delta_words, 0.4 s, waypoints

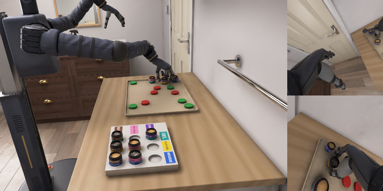R 97 439 1277, 0 100 0, 97 0 -25, 43, tips 15 18 124, 23 76 126, 7 76 125, -10 40 66, -21 40 59. L -197 148 1549, 0 100 0, -95 0 -32, 96, tips 15 12 123, 21 -106 124, 4 -106 125, -13 -107 122, -28 -104 102. Base. Camera 467, -2 38 92, 100 6 0

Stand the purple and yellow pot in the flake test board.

R up 1 tipaway 0 close 8t499502500i500499500m500494500r500500501l500499500 L right 0 tipaway 0 B500500500
